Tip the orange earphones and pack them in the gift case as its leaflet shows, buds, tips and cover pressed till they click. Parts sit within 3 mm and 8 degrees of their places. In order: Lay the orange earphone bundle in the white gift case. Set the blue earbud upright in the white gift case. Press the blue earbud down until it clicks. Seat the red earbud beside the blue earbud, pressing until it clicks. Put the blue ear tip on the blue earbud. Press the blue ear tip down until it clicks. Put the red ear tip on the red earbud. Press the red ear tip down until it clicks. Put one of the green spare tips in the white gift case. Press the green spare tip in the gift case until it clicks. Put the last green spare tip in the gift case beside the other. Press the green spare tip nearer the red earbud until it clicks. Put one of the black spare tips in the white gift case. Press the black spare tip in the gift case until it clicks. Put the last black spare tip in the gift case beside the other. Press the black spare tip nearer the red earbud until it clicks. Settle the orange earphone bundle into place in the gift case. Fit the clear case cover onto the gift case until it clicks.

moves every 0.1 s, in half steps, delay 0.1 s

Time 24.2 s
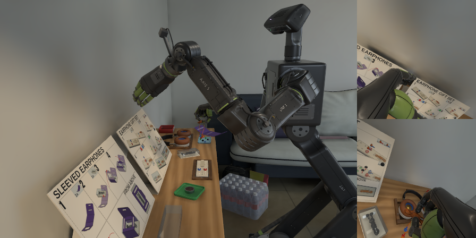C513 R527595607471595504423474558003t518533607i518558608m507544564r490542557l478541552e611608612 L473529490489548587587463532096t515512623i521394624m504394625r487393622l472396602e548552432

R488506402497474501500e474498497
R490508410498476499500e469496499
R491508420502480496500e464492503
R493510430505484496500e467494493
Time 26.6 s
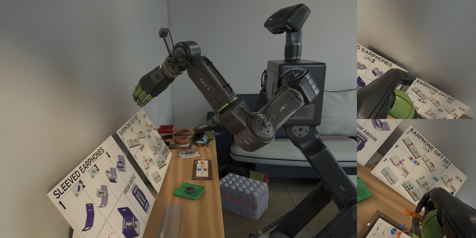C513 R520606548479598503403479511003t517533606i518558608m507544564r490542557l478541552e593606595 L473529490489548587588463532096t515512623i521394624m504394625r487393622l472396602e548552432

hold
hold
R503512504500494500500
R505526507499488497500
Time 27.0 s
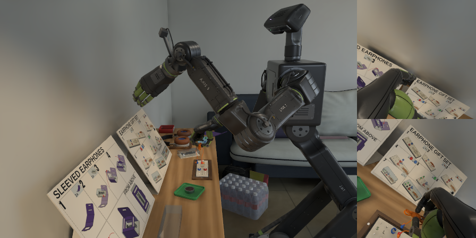C513 R519606548479598502403479510003t517533606i518558608m507544564r490542557l478541552e594606596 L473529490489548587588463532096t515512623i521394624m504394625r487393622l472396602e548552432

R507530516499490497500
R506524522499494497500
R507520529
R506516535500498500500e507496545
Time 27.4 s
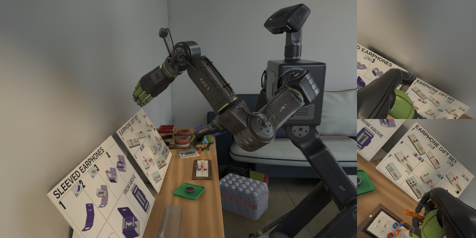C513 R520613551481598501402481504003t517533606i518558608m507544564r490542557l478541552e598607602 L473529490489548587588463532096t515512623i521394624m504394625r487393622l472396602e548552432

R507518538e507496550
R507520541499500497500e516498541
R514526537e525500534
R514530533499500497500e528498532
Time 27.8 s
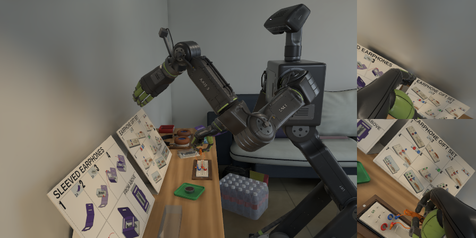C513 R522617559483598501402483504003t517533606i518558608m507544564r490542557l478541552e601606612 L473529490489548587587463532096t515512623i521394624m504394625r487393622l472396602e548552432

R513534526
R513536518500500496500
R509538512
R505536503499500497500
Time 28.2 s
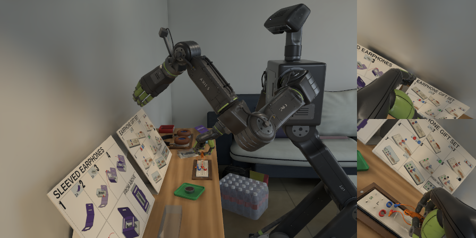C513 R524625564485599501401485504003t517533606i518558608m507544564r490542557l478541552e607606616 L473529490489548587588463532096t515512623i521394624m504394625r487393622l472396602e548552432

R504522502
hold
hold
R502498501
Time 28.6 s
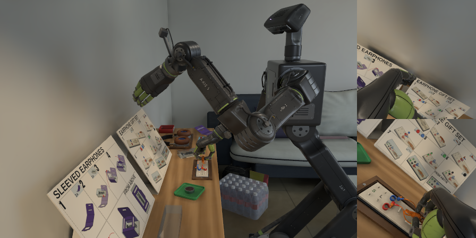C513 R525629564486599500401486504003t517533606i518558608m507544564r490542557l478541552e608606616 L473529490489548587587463532096t515512623i521394624m504394625r487393622l472396602e548552432

hold
hold
hold
hold
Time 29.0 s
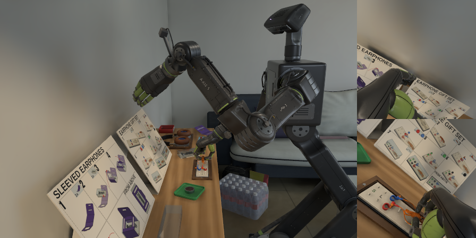C513 R525629564486599500401486504003t517533606i518558608m507544564r490542557l478541552e608606616 L473529490489548587588463532096t515512623i521394624m504394625r487393622l472396602e548552432

hold
hold
hold
hold
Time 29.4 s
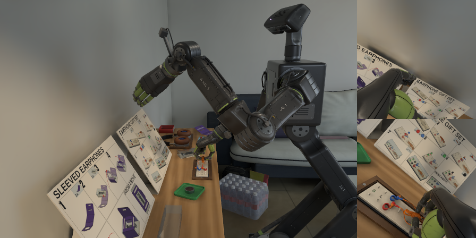C513 R525629564486599500401486504003t517533606i518558608m507544564r490542557l478541552e608606616 L473529490489548587588463532096t515512623i521394624m504394625r487393622l472396602e548552432

hold
hold
hold
hold
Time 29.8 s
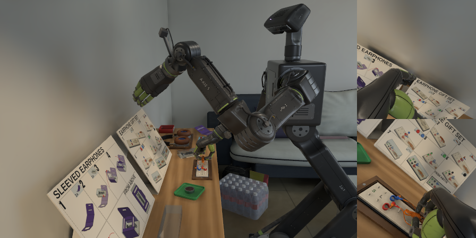C513 R525629564486599500401486504003t517533606i518558608m507544564r490542557l478541552e608606616 L473529490489548587588463532096t515512623i521394624m504394625r487393622l472396602e548552432

hold
R502510501501504507500
R502520501501508514500
R504520500500506512500
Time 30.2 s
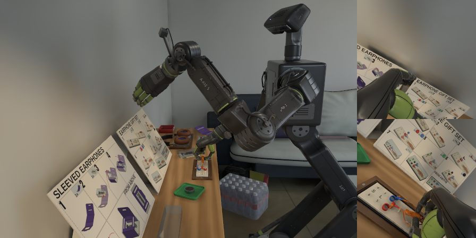C513 R524631564483598501402483506003t517533606i518558608m507544564r490542557l478541552e610607615 L473529490489548587587463532096t515512623i521394624m504394625r487393622l472396602e548552432

R504514502502504505500
R501508503501502503500
hold
hold
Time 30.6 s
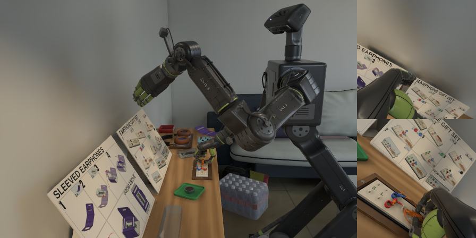C513 R524634564478598502403478508003t517534606i518558608m507544564r490542557l478541552e612607615 L473529490489548587588463532096t515512623i521394624m504394625r487393622l472396602e548552432

hold
hold
hold
R502498501501498503500
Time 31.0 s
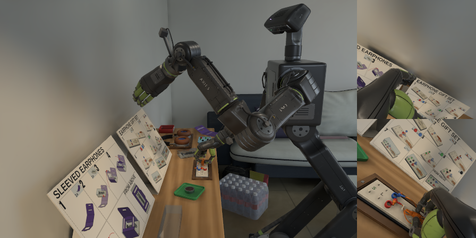C513 R524634564478598502403478508003t517534606i518559609m507544564r490542557l478541552e612607615 L473529490489548587588463532096t515512623i521394624m504394625r487393622l472396602e548552432

R499496502501496507500
R499498502502494508500
R501500503502496508500
R502502501
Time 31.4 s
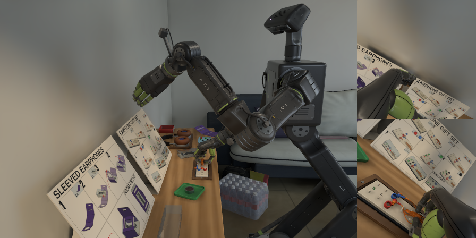C513 R524633564474596503404474505003t517534606i518558608m507544564r490542557l478541552e613607617 L473529490489548587588463532096t515512623i521394624m504394625r487393622l472396602e548552432

hold
hold
hold
Rt500501500i500497499
